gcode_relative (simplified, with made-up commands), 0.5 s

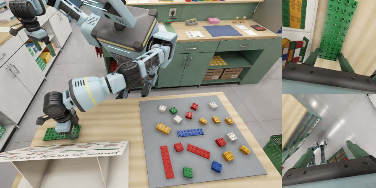R 434 -313 220, 0 0 -100, 0 -100 0, 110. L 666 60 17, 0 -1 -100, -82 -58 0, 62. Base. Camera 789 495 625, -60 -33 -73, -49 87 0

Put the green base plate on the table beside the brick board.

T2 G91 G1 X-32.3 Y22.0 Z15.0 A0.0 B0.0 C0.0 S52.5
